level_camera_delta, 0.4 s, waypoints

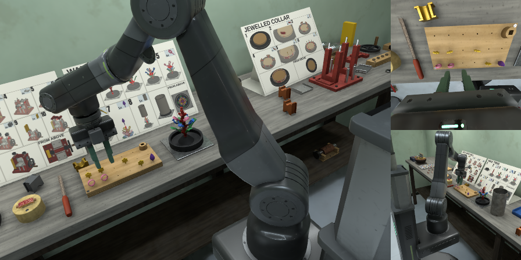R -311 498 646, 6 99 -10, 85 0 53, 28. Base. Camera 584, -6 54 84, 99 10 0

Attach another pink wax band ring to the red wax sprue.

R488522491495486496500 B500500500
